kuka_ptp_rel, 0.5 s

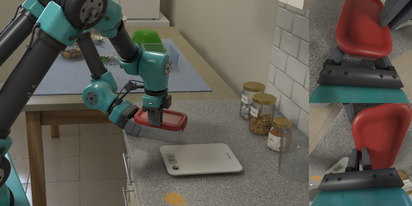R joints -22 31 113 -25 40 -92, 573 -100 986, 8 9 -99, 74 66 12, 11. L joints -6 41 122 135 37 -1, 563 -20 934, 59 -68 -43, -75 -66 0, 78. Camera -34 -1225 1564, 44 82 -38, 89 -46 4

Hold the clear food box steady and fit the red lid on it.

R: PTP_REL {A1 -0.92, A2 2.85, A3 -4.44, A4 0.95, A5 9.31, A6 -0.20}
R: GRIP(7.8)
L: GRIP(74.0)
